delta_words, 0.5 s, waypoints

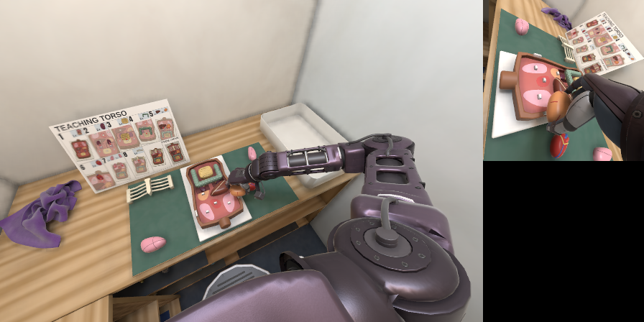R -16 566 300, 0 100 0, -95 0 31, 39, tips 13 3 105, 13 72 105, 5 37 56, -8 35 50, -18 34 45. Base. Camera 677, 0 79 61, 100 0 0

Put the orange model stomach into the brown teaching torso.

R left 20 down 10 away 3 ccw 10 close 15t500505500i500495500m500500500r500500500l500500500 B500500500
